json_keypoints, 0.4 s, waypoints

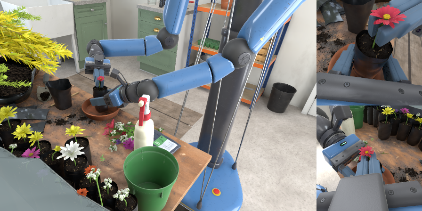R 456 -310 125, 60 76 -24, 80 -57 17, 5. L 462 -312 59, 20 -89 -41, -98 -22 0, 56. Camera 950 281 518, -70 -46 -54, -58 81 7
{"right": {"points": [384.4, -401.2, 154.1, 446.0, -302.3, 122.7, 466.4, -316.9, 127.1]}, "left": {"points": [437.6, -205.6, 107.7, 424.6, -320.8, 58.9, 498.6, -304.2, 58.8]}}

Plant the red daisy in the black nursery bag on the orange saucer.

{"right": {"points": [383.6, -401.4, 154.3, 424.1, -287.4, 118.3, 486.7, -332.1, 131.9]}, "left": {"points": [437.7, -205.8, 107.4, 425.0, -321.0, 58.5, 498.4, -304.5, 58.4]}}
